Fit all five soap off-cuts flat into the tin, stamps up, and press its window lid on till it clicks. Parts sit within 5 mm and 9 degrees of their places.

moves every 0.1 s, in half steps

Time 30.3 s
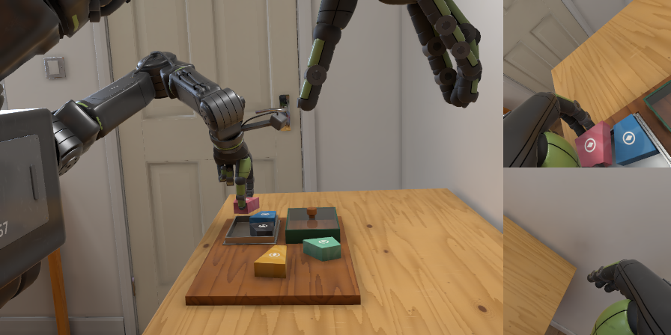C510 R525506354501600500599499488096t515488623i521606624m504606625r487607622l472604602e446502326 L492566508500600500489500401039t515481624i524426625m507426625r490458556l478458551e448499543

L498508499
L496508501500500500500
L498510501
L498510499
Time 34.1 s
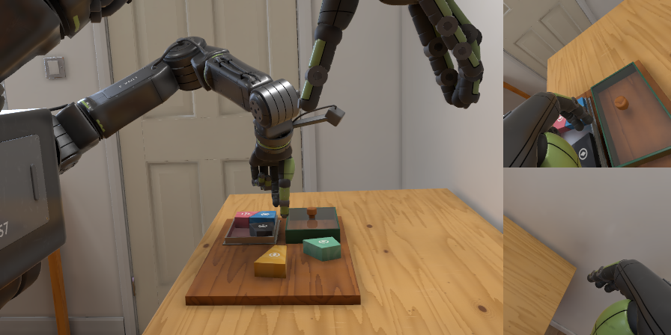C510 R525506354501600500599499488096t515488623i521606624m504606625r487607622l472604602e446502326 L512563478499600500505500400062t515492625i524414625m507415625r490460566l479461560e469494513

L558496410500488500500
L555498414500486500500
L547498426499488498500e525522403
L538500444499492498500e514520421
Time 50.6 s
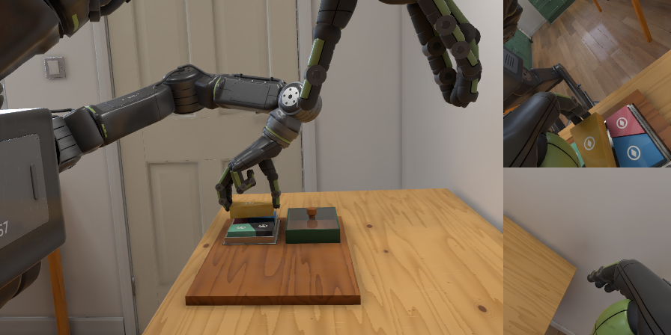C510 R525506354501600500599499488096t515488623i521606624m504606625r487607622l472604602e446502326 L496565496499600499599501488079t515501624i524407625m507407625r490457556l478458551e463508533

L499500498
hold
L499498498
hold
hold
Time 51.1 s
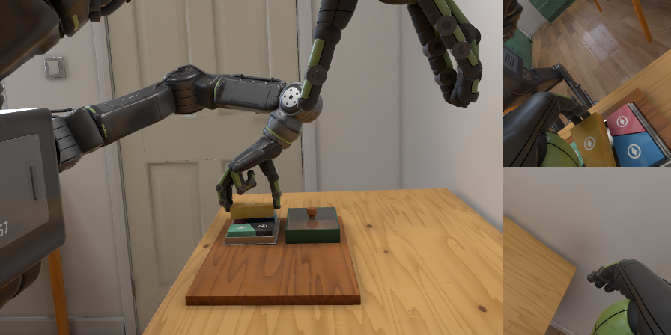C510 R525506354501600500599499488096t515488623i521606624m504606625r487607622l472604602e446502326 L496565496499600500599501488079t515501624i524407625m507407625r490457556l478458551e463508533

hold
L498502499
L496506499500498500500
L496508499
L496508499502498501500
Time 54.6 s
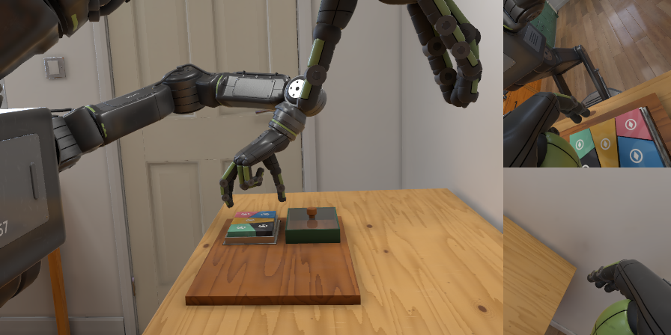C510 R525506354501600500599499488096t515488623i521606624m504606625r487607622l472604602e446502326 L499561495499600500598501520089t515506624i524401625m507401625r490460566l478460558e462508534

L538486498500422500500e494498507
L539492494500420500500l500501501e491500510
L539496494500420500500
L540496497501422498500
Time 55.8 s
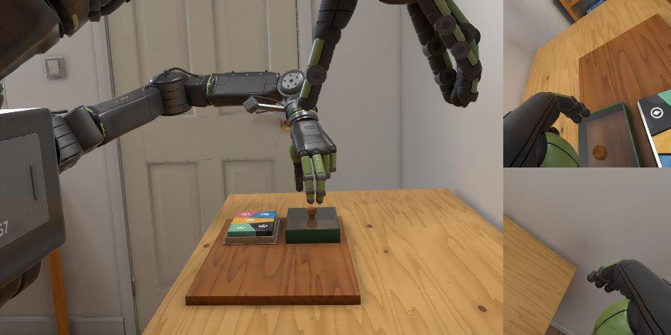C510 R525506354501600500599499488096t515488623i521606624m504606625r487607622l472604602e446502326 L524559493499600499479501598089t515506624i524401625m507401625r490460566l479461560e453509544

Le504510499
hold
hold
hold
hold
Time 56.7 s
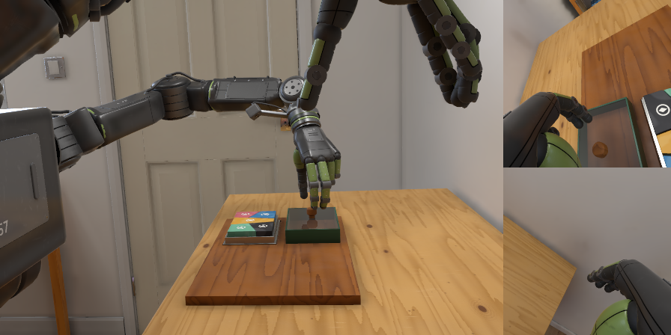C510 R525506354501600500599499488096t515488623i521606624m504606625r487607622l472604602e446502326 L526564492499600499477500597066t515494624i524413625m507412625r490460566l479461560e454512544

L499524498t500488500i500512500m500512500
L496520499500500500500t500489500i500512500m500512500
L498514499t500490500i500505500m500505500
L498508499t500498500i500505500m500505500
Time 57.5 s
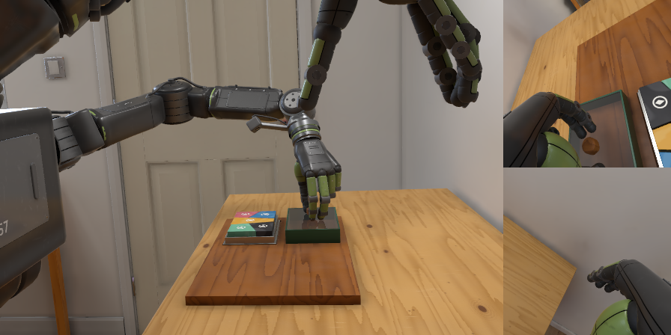C510 R525506354501600500599499488096t515488623i521606624m504606625r487607622l472604602e446502326 L526569492499600499476500597037t515480624i524428625m507428625r490460566l478461560e454515545

Lt500496500i500502500m500503500r500500499
Lt501493499i500504500m499504499r500500498l500499498
Lt500490500i500510500m500511500r500500501l500500501
Lt500489500i500511500m500512500r500500501l500500501
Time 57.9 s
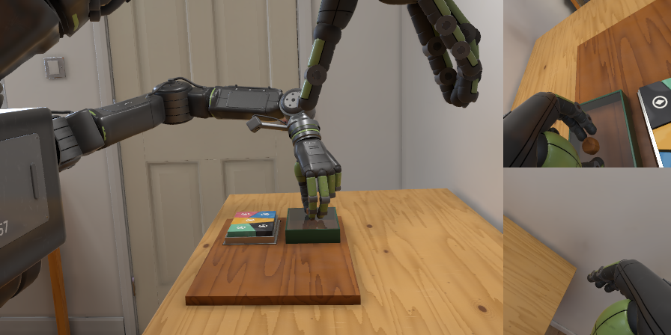C510 R525506354501600500599499488096t515488623i521606624m504606625r487607622l472604602e446502326 L526569492499600499476500597024t516472624i524433625m506433625r490460565l479461558e454515545

Lt499494501m500507501
Lt500496499i500502499m500501499r500500499l500500499
Lt501488495i499504498m499503497r500500497l500500497
Lt502480492i498507497m499507496l501500497
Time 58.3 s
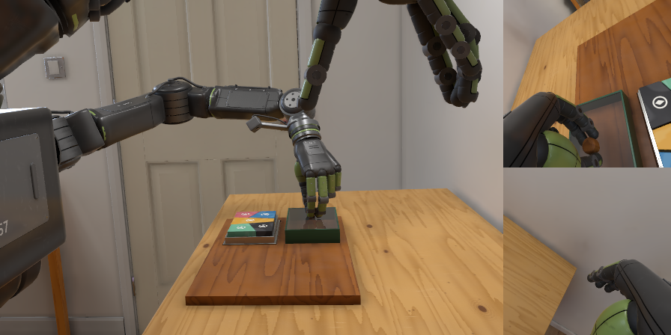C510 R525506354501600500599499488096t515488623i521606624m504606625r487607622l472604602e446502326 L526569492499600499476500597014t515467624i524438625m506439625r490460565l479461559e454515545

L499488498i498509497r500500497
L499472498i498511497m500508497r500500497l501499497
L485456500m500508497e489480503
L464444502r500500497
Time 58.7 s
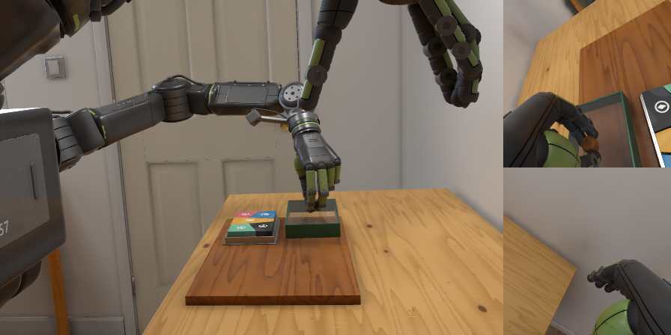C510 R525506354501600500599499488096t515488623i521606624m504606625r487607622l472604602e446502326 L525564492500600499476500597011t515465623i523438625m506440624r490460561l479460555e453512545

L432450506r500500497l500500498
L397472511
L389492511r500499497l500500498
L402500508500498500500e428524542
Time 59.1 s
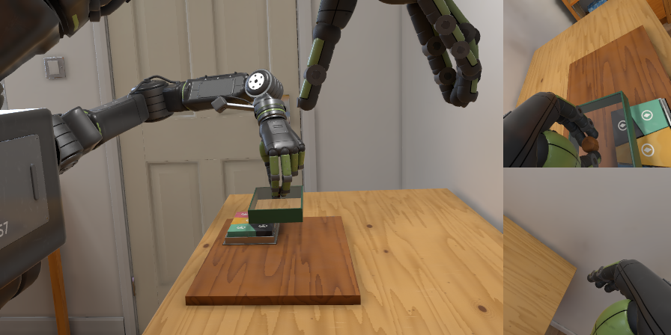C510 R525506354501600500599499488096t515488623i521606624m504606625r487607622l472604602e446502326 L506558494500600499476501597011t515466623i523438625m506440624r491460559l479460553e438514555

L430506506
L462514502r499499499l500499499
L485516500
hold
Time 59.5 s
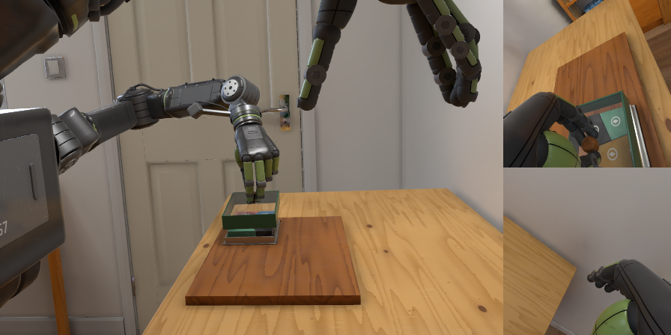C510 R525506354501600500599499488096t515488623i521606624m504606625r487607622l472604602e446502326 L497561495500600500475500597011t515466623i523438625m506440624r490459557l479459552e431518559

Lr500499499l500499499
L496496499
hold
L499498498
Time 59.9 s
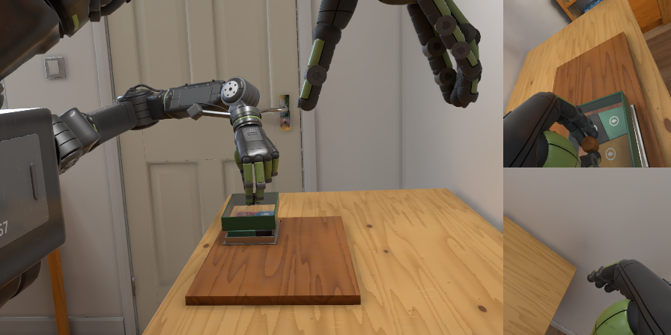C510 R525506354501600500599499488096t515488623i521606624m504606625r487607622l472604602e446502326 L496561495500600500475500597011t515466623i523438625m506440624r490458556l478458551e431518559

L499502498498498501500
L498506499
L498508499
L496508499
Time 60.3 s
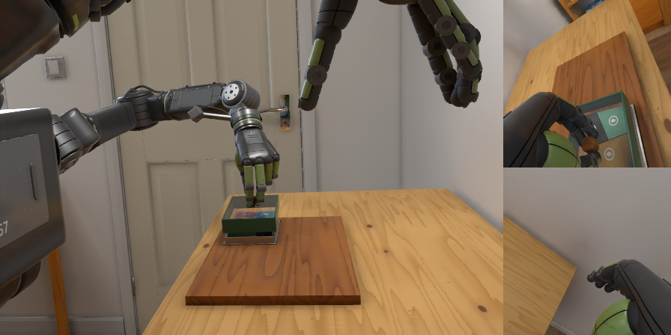C510 R525506354501600500599499488096t515488623i521606624m504606625r487607622l472604602e446502326 L496563495499600498474501597011t515466623i523438625m506440624r490458556l478458551e430519559

L496508499
L498508499
L498508499
L498510499
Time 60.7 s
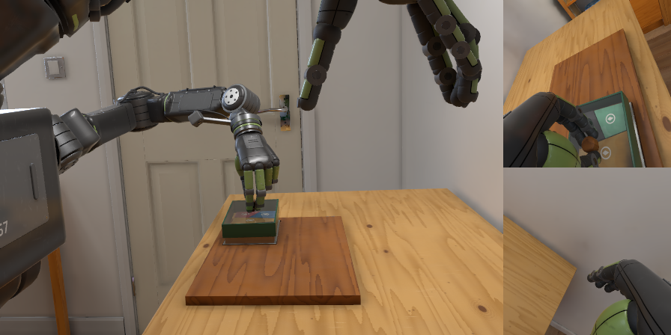C510 R525506354501600500599499488096t515488623i521606624m504606625r487607622l472604602e446502326 L496565495499600498474501597011t515466623i523438625m506440624r490458556l478458551e430520560

L499508498
L499508498
L498508499
L498508499t502483494i498512496r500499500
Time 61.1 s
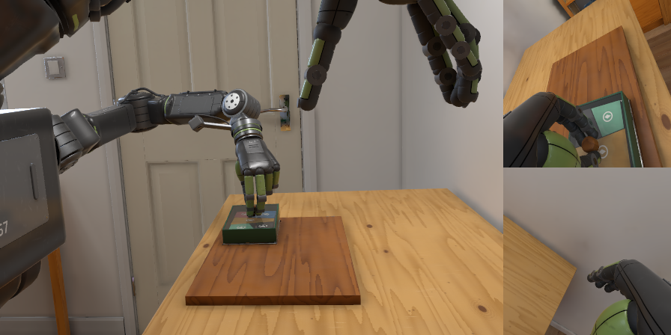C510 R525506354501600500599499488096t515488623i521606624m504606625r487607622l472604602e446502326 L496568495499600498474501597011t515466623i523438625m506440624r490458556l478458551e430520560

L498508499498500499500
L496506499
L498496499
hold
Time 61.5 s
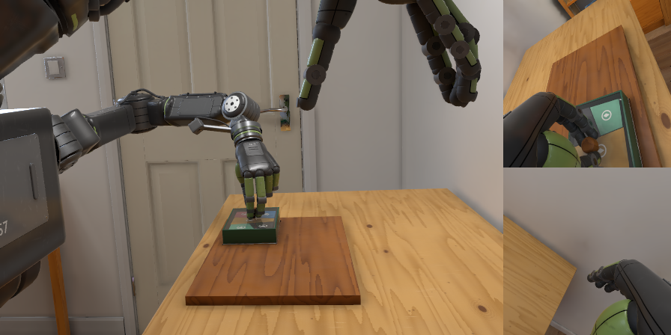C510 R525506354501600500599499488096t515488623i521606624m504606625r487607622l472604602e446502326 L496568495499600497474502597011t515466623i523439625m505440624r490457556l478458551e430521560

L499498498
hold
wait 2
L497502497
L497508497
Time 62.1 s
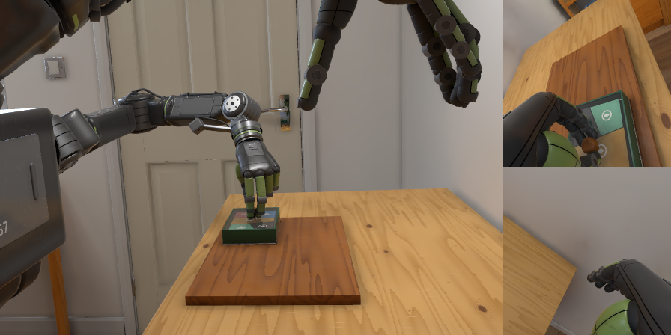C510 R525506355501600500599499488096t515488623i521606624m504606625r487607622l472604602e446502326 L496568495499600497474502597011t515466624i523439625m505440624r490457556l478458551e430521560

L496512499m500506498
L496516499
L498520499
L498524499t503481494i499508497m500507497
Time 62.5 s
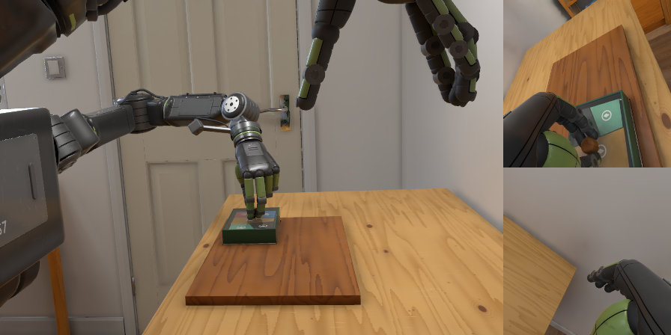C510 R525506354501600500599499488096t515488623i521606624m504606625r487607622l472604602e446502326 L496569495500600497474503597011t514467623i523440625m505441624r490457556l478458551e430521560

hold
hold
hold
L496528499
L496532499
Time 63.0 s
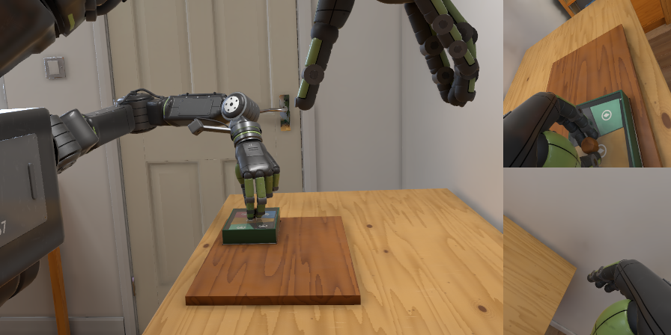C510 R525506354501600500599499488096t515488623i521606624m504606625r487607622l472604602e446502326 L496569495500600498474502597011t515467623i523440625m505441624r490457556l478458551e430521560

L498536499
L498538499
hold
hold
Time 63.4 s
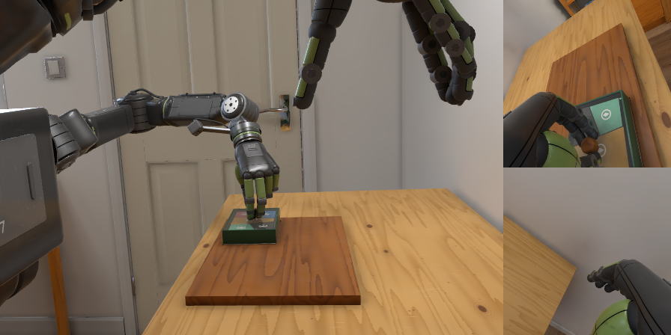C510 R524506354501600500599499488096t515488623i521606624m504606625r487607622l472604602e446502326 L496569495501600498474502597011t515467623i523440625m505441624r490457556l478458551e430521560

L496522499
L496506499
L498500499
L496494499
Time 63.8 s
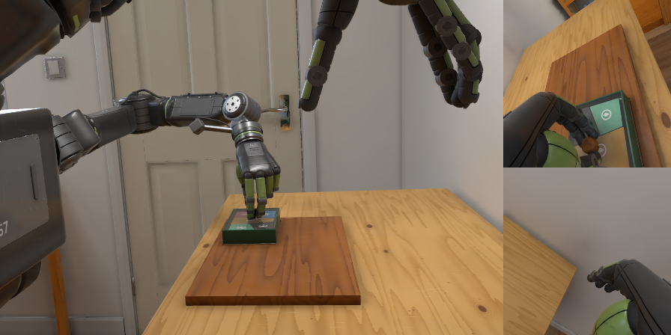C510 R525506354501600500599499488096t515488623i521606624m504606625r487607622l472604602e446502326 L497569495499600498475502597011t515466624i523439625m506441624r490457556l478458551e430521560

L497494497
L497494497
hold
L497494497
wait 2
L497496497t501491497i499505498m500504498
L497498497t500500499i500501500m500501500
L497500497t500502500i500498500m500498500
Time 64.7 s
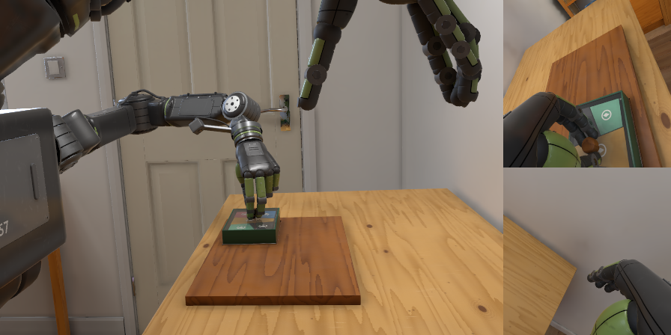C510 R525506355501600500599499488096t515488623i521606624m504606625r487607622l472604602e446502326 L496569495499600498474502597012t515467624i523439625m505440625r490457556l478458551e430521560

Lt500504500i500496500m500496500
L498498499t500510500i500489500m500488500r500501502l500501501
L498496499t501525500i500478500m500475500r500500504l501503503
L498490499t501525500i500476500m500475500r500501504l500501504
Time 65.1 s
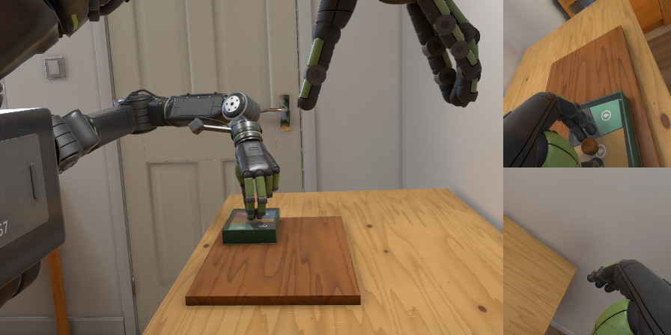C510 R525506354501600500599499488096t515488623i521606624m504606625r487607622l472604602e446502326 L496568495499600498474502597035t515478624i523428625m505428625r490458558l478459552e430521560

L498486499i500483500m501483500r500502507l500501503
L498476499t500507500l500499504
L498466499l501501505
L494448498r500500502
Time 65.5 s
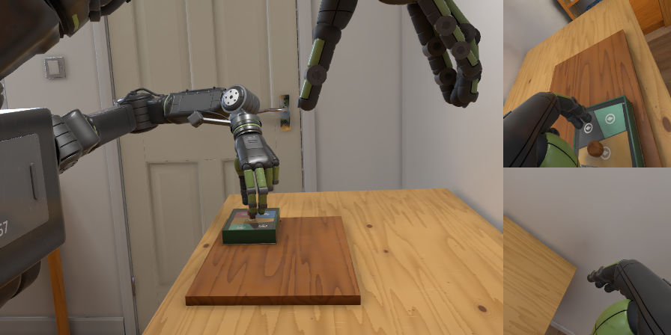C510 R525506354501600500599499488096t515488623i521606624m504606625r487607622l472604602e446502326 L496564495499600498474502597069t515496624i523411625m506411625r490460564l478460557e430520560

L486430498
L462424496r500500501
L438426493
L431442493
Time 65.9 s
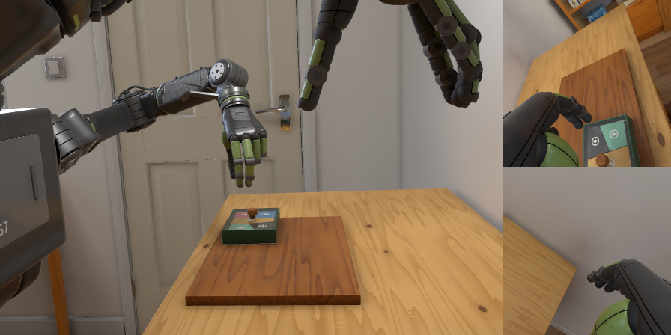C510 R525506354501600500599499488096t515488623i521606624m504606625r487607622l472604602e446502326 L489549495499600497474502597069t515496624i523411625m506411625r490460566l479461559e427520561

L440456494
L457472497
L474482497
L486490498
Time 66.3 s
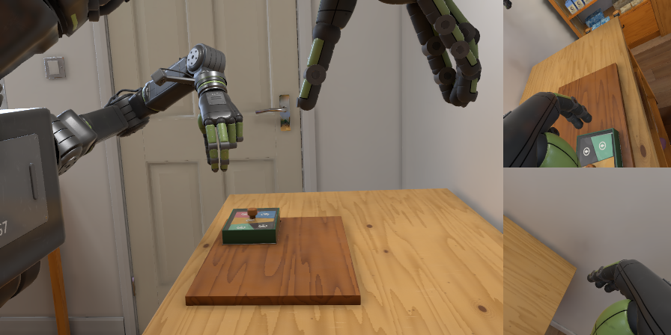C510 R525506354501600500599499488096t515488623i521606624m504606625r487607622l472604602e446502326 L479542494499600498475502597069t515496624i523411625m506411625r490460566l479461559e422522562

L494496498
hold
hold
hold
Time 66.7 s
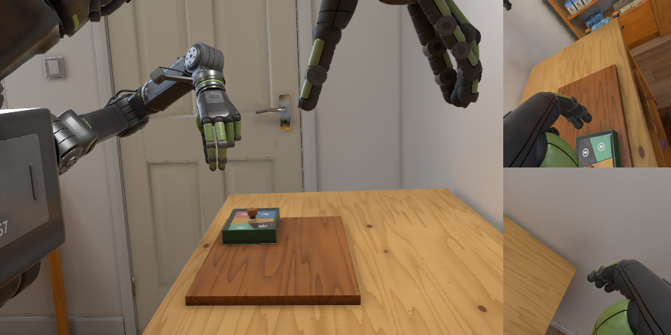C510 R525506354501600500599499488096t515488623i521606624m504606625r487607622l472604602e446502326 L479542494499600497475502597069t515496624i523411625m506411625r490460566l479461559e422522562

hold
hold
hold
hold
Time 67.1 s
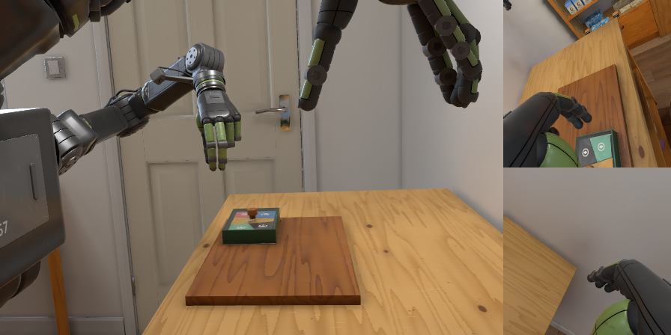C510 R525506354501600500599499488096t515488623i521606624m504606625r487607622l472604602e446502326 L479542494499600497475502597069t515496624i523411625m506411625r490460566l479461559e422522562

done
